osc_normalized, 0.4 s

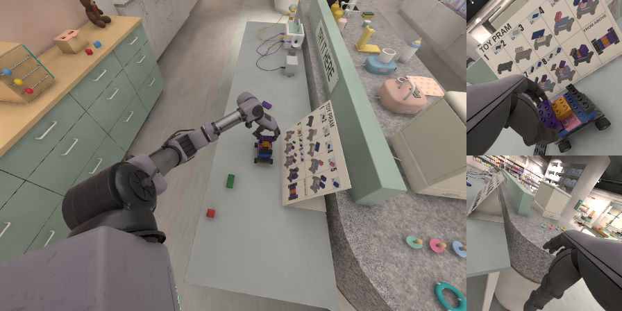R 411 -302 191, 11 24 -96, 94 30 18, 96, tips 15 -12 123, 26 105 124, 5 106 125, -16 106 122, -40 102 103. L 535 499 104, 0 -3 -100, -89 45 -1, 58, tips 16 -10 124, 24 -83 125, 5 -83 125, -12 -43 55, -28 -40 51. Base. Head 68 57. Camera 186 65 770, 20 50 -84, 93 -37 0

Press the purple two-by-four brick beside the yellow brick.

[0.000, 0.000, 0.000, 0.000, 0.000, 0.000, -1.00, 0.000, 0.000, 0.000, 0.000, 0.000, 0.000, 0.000, 0.000, 0.000, 0.000, 0.000, 0.000, 0.000, 0.000, 0.000, 0.001, 0.003, -0.023, 0.000, 0.000, 0.000, 0.11, 0.000, 0.000, 0.000, 0.000, 0.000, 0.000, 0.000, 0.000, 0.000, 0.000, 0.000, 0.000, 0.000, 0.000, 0.000, 0.000, 0.000, 0.000, 0.000, 0.000]
